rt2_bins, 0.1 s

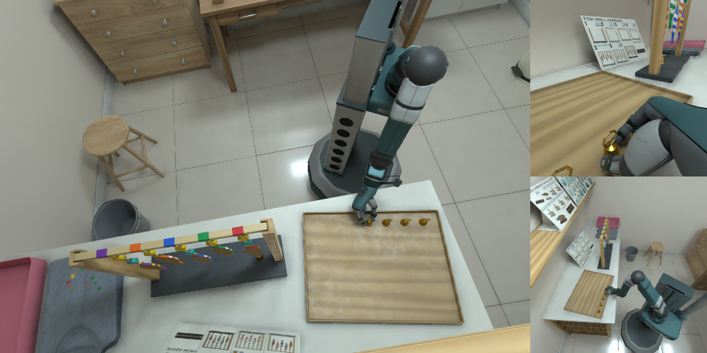R 109 -521 805, 52 -44 -73, -65 -76 0, 8, tips 15 29 124, 16 61 125, 7 44 67. Base. Camera -23 -894 1908, -25 33 -91, 91 41 -10

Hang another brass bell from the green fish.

0 128 128 134 128 128 128 255 128 127 128 128 129 129 128 128 127 128 128 128
